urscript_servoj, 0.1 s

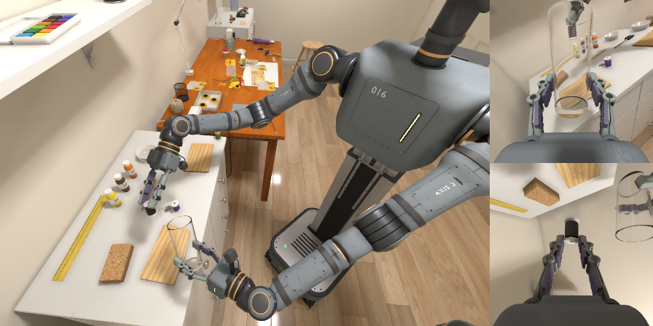R joints 21 35 87 67 -58 -22, 671 -315 206, 74 44 -51, -38 90 22, 26. L joints 42 -14 31 83 -58 54, 655 -145 128, 32 -94 -9, -90 -28 -34, 60. Torso joints 761. Camera 687 118 743, -44 -51 -74, -77 64 2
servoj([0.3692, 0.6072, 1.5177, 1.1697, -1.0199, -0.3875]) # right
rq_move(191) # right
servoj([0.7295, -0.2490, 0.5377, 1.4524, -1.0157, 0.9440]) # left
rq_move(111) # left
set_torso([0.761])

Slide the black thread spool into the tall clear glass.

servoj([0.2834, 0.6587, 1.6763, 1.3709, -0.9753, -0.3751]) # right
rq_move(206) # right
servoj([0.7263, -0.2494, 0.5439, 1.4506, -1.0151, 0.9472]) # left
rq_move(135) # left
